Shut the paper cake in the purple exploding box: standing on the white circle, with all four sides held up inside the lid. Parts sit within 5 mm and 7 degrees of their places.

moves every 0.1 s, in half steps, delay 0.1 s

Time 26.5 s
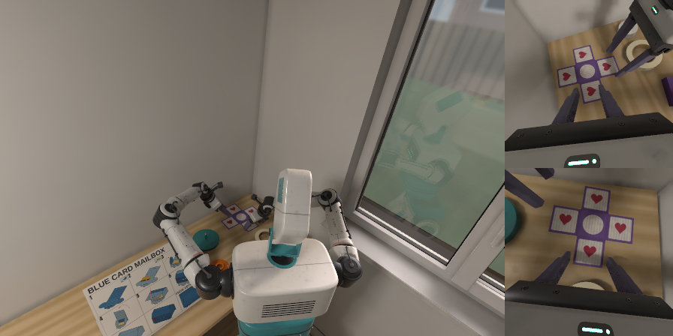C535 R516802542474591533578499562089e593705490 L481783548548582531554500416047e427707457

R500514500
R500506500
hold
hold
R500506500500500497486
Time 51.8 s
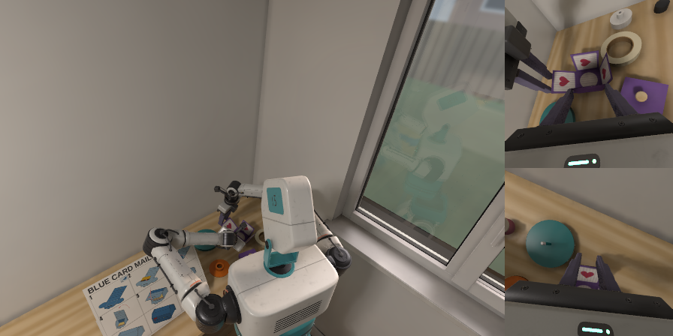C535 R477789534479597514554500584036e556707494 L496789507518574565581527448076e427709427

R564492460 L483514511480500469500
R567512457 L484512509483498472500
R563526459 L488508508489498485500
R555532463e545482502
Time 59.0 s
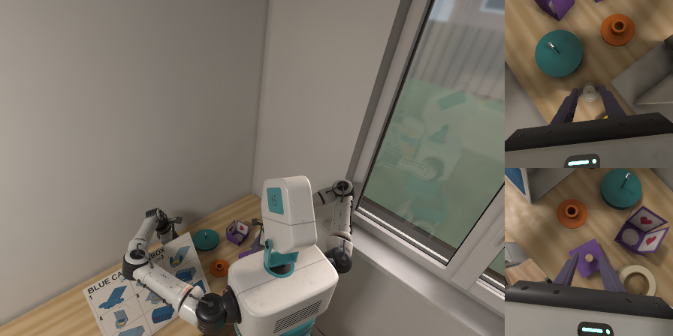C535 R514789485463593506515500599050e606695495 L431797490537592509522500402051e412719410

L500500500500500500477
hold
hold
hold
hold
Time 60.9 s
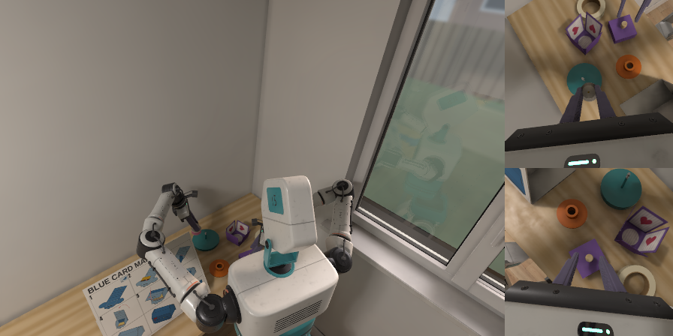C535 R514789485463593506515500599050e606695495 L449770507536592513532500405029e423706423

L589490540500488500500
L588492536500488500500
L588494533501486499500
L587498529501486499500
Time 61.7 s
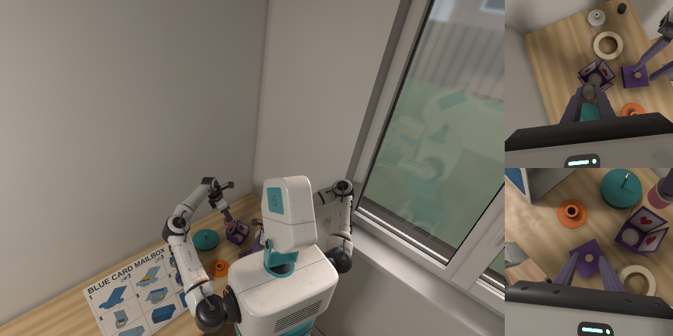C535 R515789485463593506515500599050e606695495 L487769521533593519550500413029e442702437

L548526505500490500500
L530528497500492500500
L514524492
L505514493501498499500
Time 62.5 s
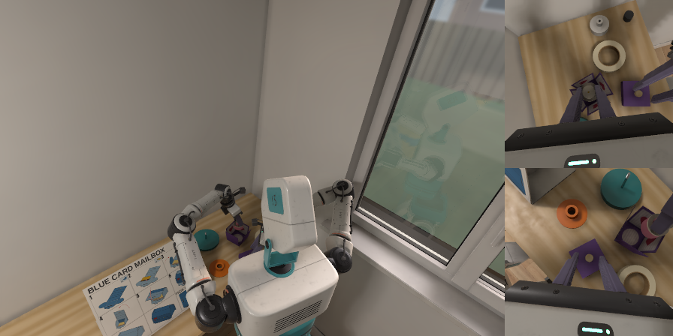C535 R514789485463593506515500599050e606695495 L499776522531592522557500418029e446703439

L494562500
R500500500 L497576500
R500502500500500500494 L499572501
R494520503 L499558499
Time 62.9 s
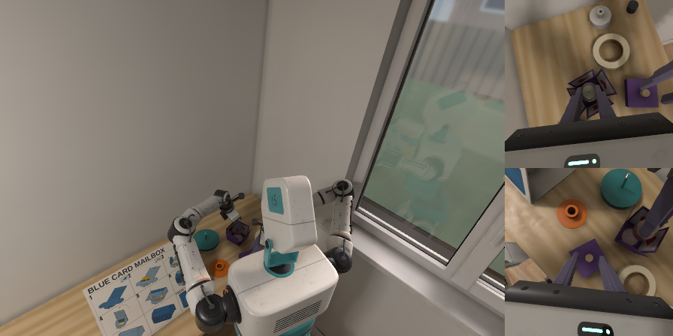C535 R514789485463593506515500599050e606695495 L498786522531592522557500418029e445708440

R490540504 L500542500
R493540504 L499524501
R496526501 L500512500
R500512500e498518504 L500504500
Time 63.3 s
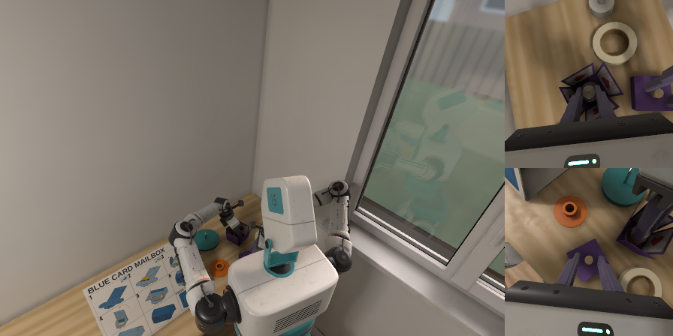C535 R513796486463593506515500599044e603699497 L498796522532592522557500418029e445714441

hold
L500500500
R500500500500498500475 L500500500500500500511
hold
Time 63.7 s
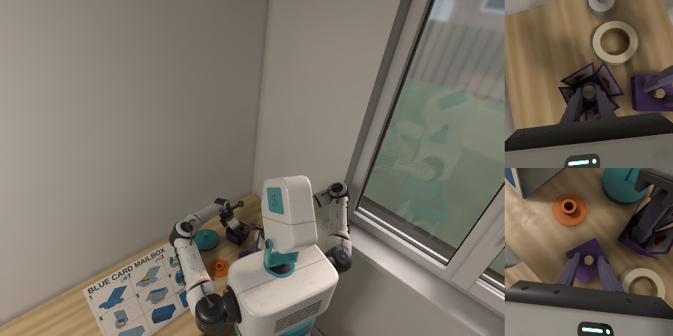C535 R513797486463593506515500599044e603701498 L498797522531592522557500418029e445714441

hold
hold
hold
hold
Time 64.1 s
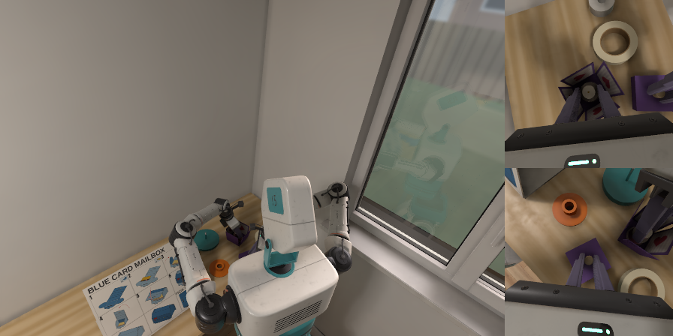C535 R513797486463593506514500599021e603701498 L498797522531592522557500418040e445714441

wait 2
L500480500
L500458500
L500434500
R500496500 L494422497500498500540e495452488
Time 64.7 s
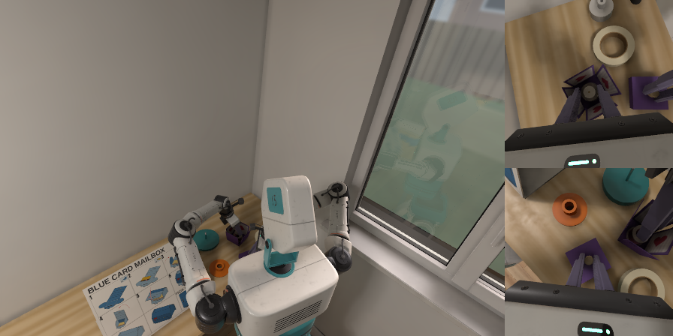C535 R513797486463593505514500599021e603701498 L498791522531592522557500418040e445712441

R499482501 L466432477500486500540e467440468
R497466503 L435452456501472501540
R490450507 L426462446504466502540
R485438514500498500500 L431466446504464502540
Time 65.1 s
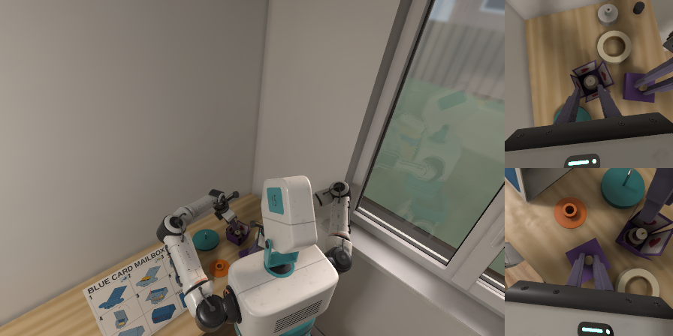C535 R513792486463593505514500599021e604699497 L488777515527592528568502427053e438699434

R478430526500496500500 L449476454503464500540
R472430534500494500500e493476493 L466488460503464500540
R468440545500490500500e486484497 L477496467503464503525
R468454557500484500500e484498504 L484498468504464502500
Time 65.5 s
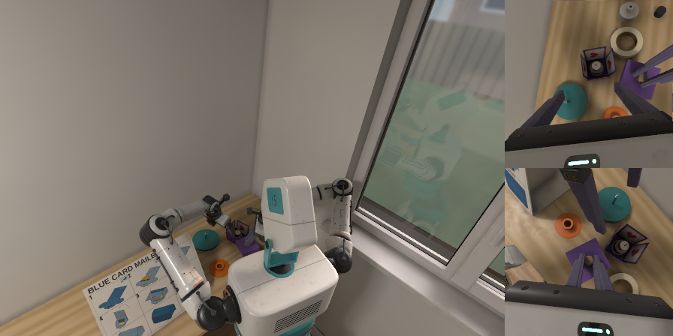C535 R507777492463593504510500599021e605694495 L478773506517591537586505448128e430687420

R469476570500480500500 L488502470503462500500e509466481
R470492579500478500500 L493504471503462500500e502484487
R468498584500476500500 L497504476504466499500e499494493
R468500586501474501500 L505504482504472499500e507490499
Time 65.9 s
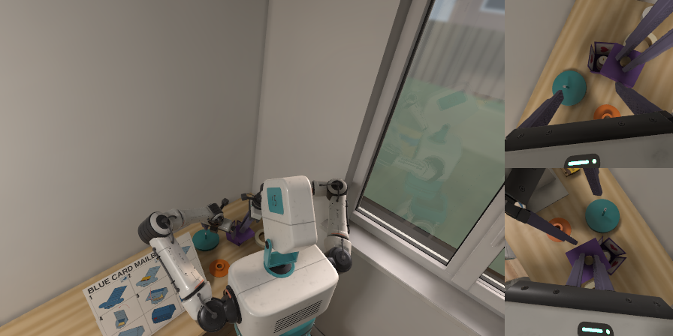C535 R500772508463593497495501600021e600696497 L476773499505590544596507474128e431680416

R470500588501474501500 L523510490513476499500e515498513
R471500587503476500500 L541518497523480501500e522504526
R471500584503476500500 L552524501527480500500
R474500578503478500500 L555524501528480498500
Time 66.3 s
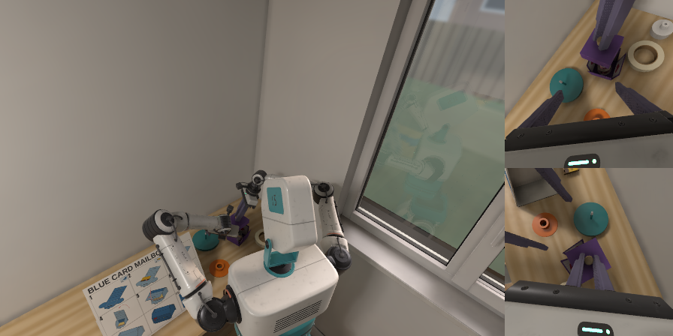C535 R494772527464593490475501597021e587703500 L482776497497584555599509492128e434679418

R481500561501484501500 L555524501530480497500
R486500540501490501500 L554524505530480497500
R495500521503496500500 L547528519530482497500
L538536533528484495500
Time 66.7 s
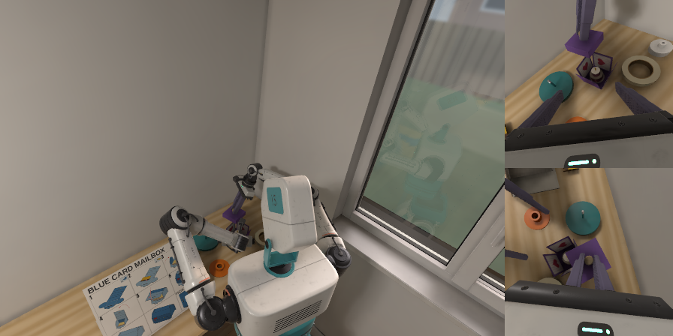C535 R489772538465592486464501593021e572709500 L494781498489570570599507509128e444686431

L530538538524486494500e548566549
L521536532520488492500e541556536
L512520519512492495500
L503506506
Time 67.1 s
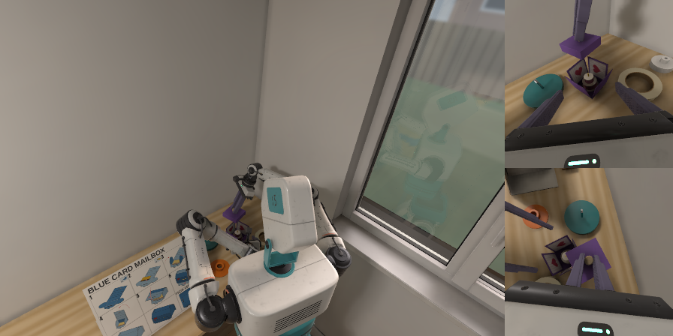C535 R490772538465593487465500594021e572709500 L500789505484558580598500520128e454700442

hold
hold
hold
L495514518
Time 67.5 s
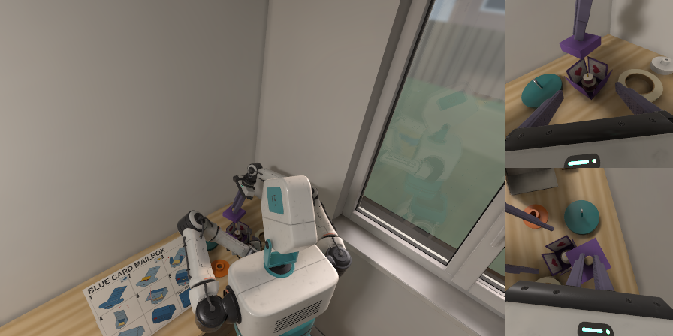C535 R490772538465593487465500594021e572709500 L500789505483558580598500520128e455702443

L493528537
R499500501 L492538548
L489538551
L490532545e510524507
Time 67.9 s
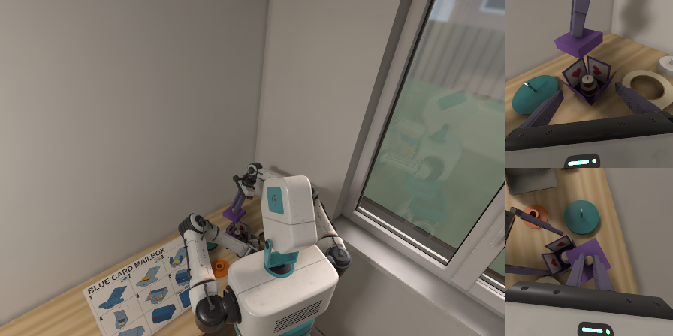C535 R490772538465593487465500594021e572709500 L498796514483558580598500521128e455706444

L492524535
L496516522
L498510513
L500504506
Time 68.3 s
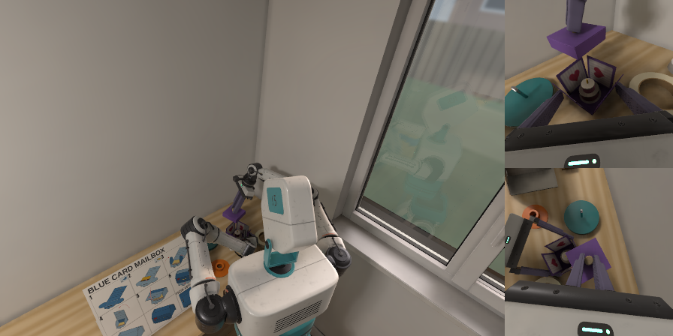C535 R490772538465593487465500594021e571709500 L497801520483558580598500520128e456711445

hold
hold
L500500500501500501494
hold
L500500500500500500500
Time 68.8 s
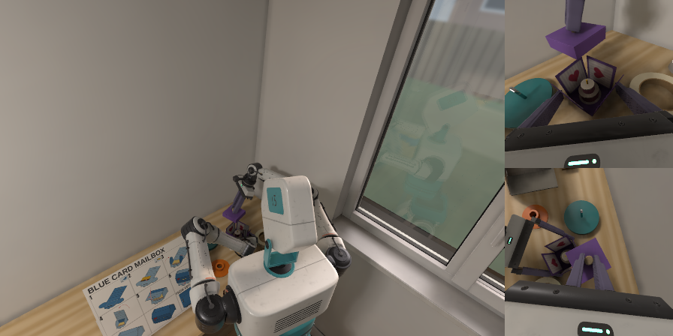C535 R490772538465593487465500594021e571709500 L497801521483557580598500520128e457712445

hold
hold
hold
L500500500500500500495
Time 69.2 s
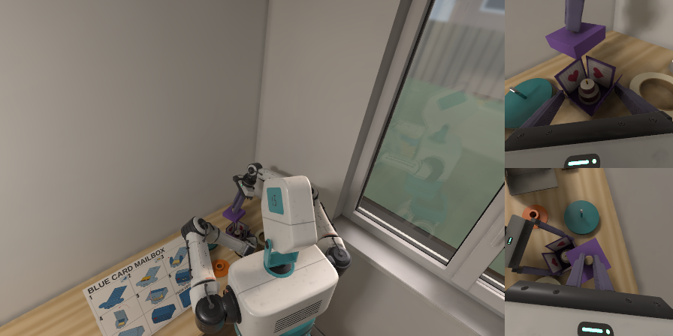C535 R490772538465593487465500594021e571709500 L497801521483557580598500520122e457712445

hold
hold
hold
L500500500500500500497
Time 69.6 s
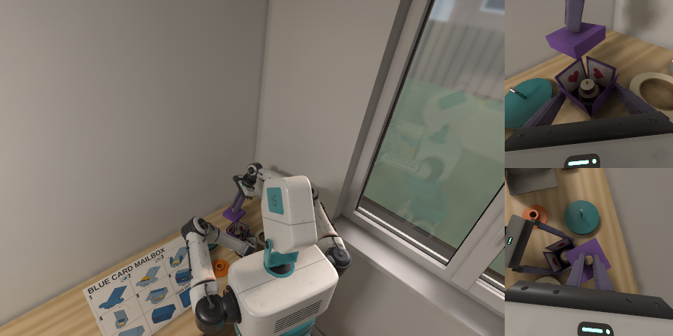C535 R490772538465593487465500594021e571709500 L497801521483557580598500520117e457712445

hold
hold
hold
L500500500500500500496
hold
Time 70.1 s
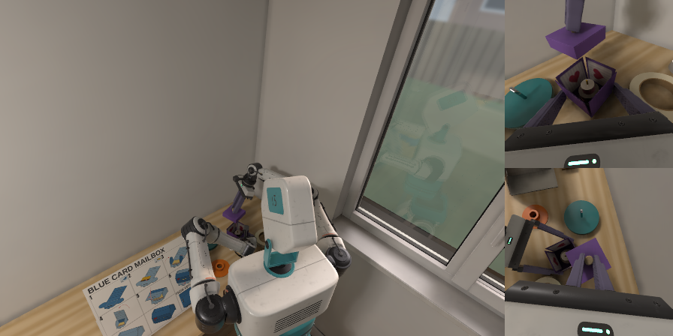C535 R490772538465593487465500594021e571709500 L497801521483557580598500520111e457712445

hold
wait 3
R508502479
R514502457500502500500
R519502444 L500500500
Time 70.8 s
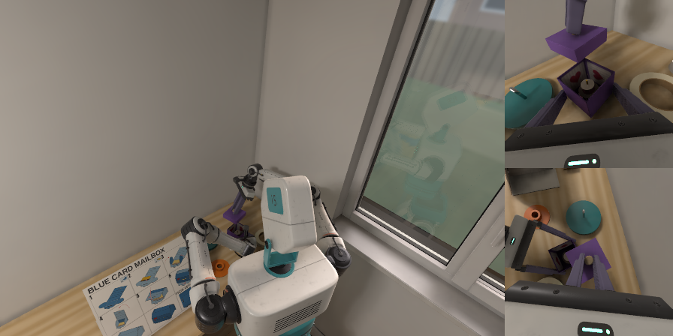C535 R491772535465593487465500594021e574709500 L497801521483557580598500520111e457712445

R521504437500502500500
R519510441
R516514453499502501500
R510514469
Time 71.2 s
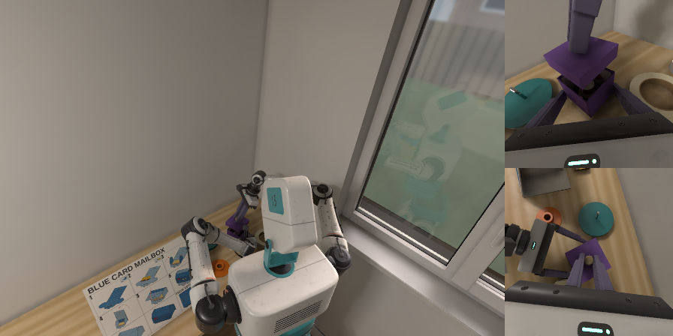C535 R495774522465593488467499594021e587706501 L497801521483557580598500520111e457712445

R505510485
R502506493
hold
R500500500499500499500
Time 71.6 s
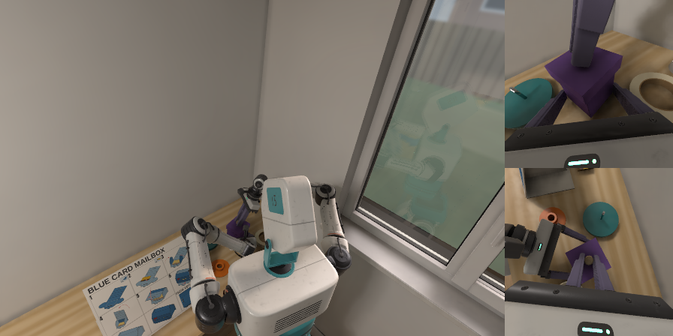C535 R496776519464593488467500594021e590706501 L497801521483557580598500520111e457712445

hold
hold
R500502500
R499506501
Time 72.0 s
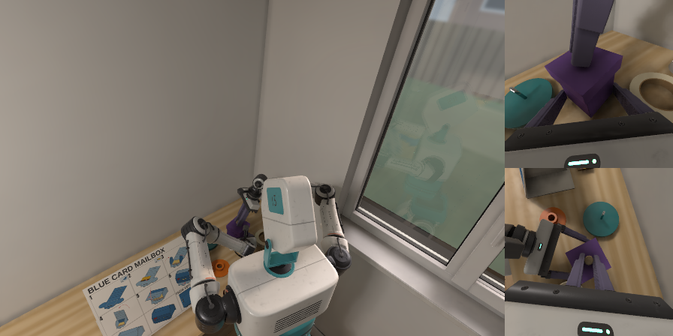C535 R496776519465593487467500594021e590706501 L497801521483557580598500520111e457712445

R497508503e496494498
R497510503503500500500e497498500
R499510501e499502501
R501512501500500500500
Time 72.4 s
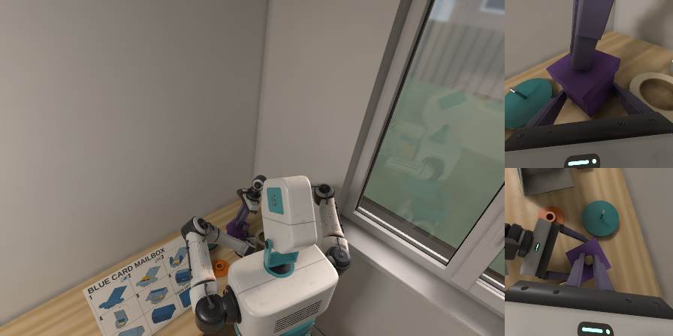C535 R495778520465593488467499594021e589706501 L497801521483557580598500520111e457712445

R501512501
R500512500
R500510500
R500510500
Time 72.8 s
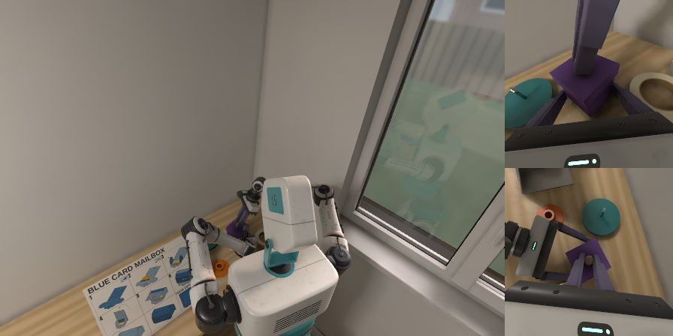C535 R496780520465593488467500594021e589707501 L497801521483557580598500520111e457712445

R500512500
R500512500
R500512500
R500510500
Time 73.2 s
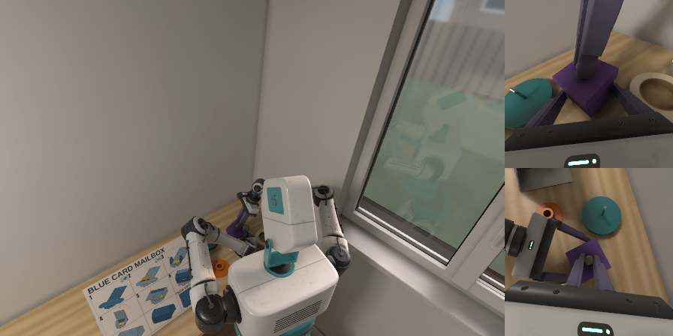C535 R496783520465593488467500594021e589708501 L497801521483557580598500520111e457712445

R500508500
hold
hold
R500504500500500500524 L500500500500500500517
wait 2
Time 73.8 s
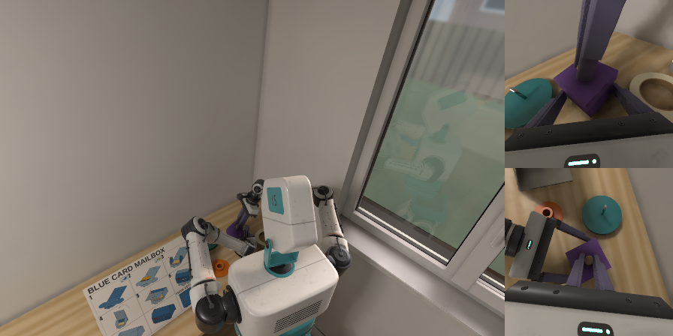C535 R496784520464593488467499594021e589709501 L497801521483557580598500520111e457712445

hold
hold
hold
R501488499 L500494492
R504468502 L504484478
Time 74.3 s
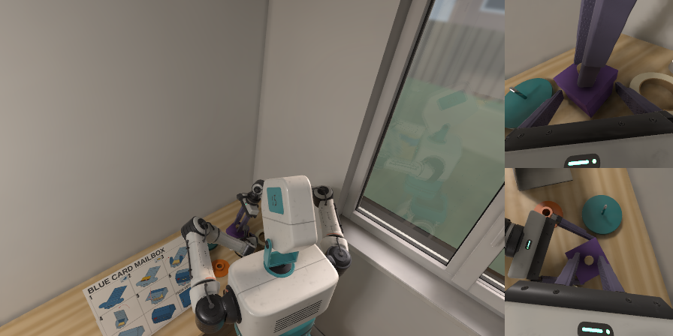C535 R495784520465593488467500594045e589709501 L497801521483557580598500520128e457712445

R510446505 L507472463
R517430506 L510464455e496466493
R522426507 L510458452e496460490
R525428507 L509448459e493456487
